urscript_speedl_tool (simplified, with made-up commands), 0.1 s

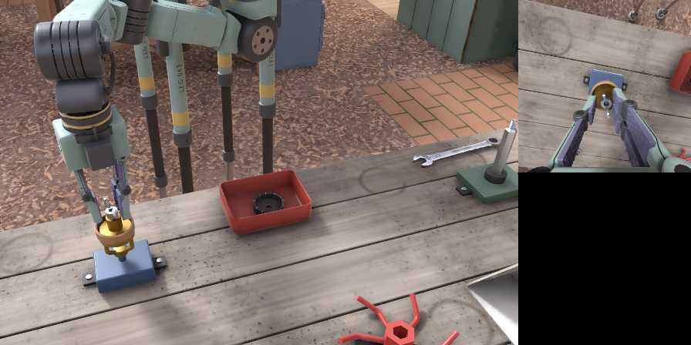R -223 504 578, 0 100 0, 88 0 48, 26. Camera 648, 0 61 79, 100 0 0

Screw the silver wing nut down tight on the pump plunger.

speedl(in_tool([-0.007, 0.005, 0.000, -0.01, 0.00, -1.80]), a=5)
rq_move(157)
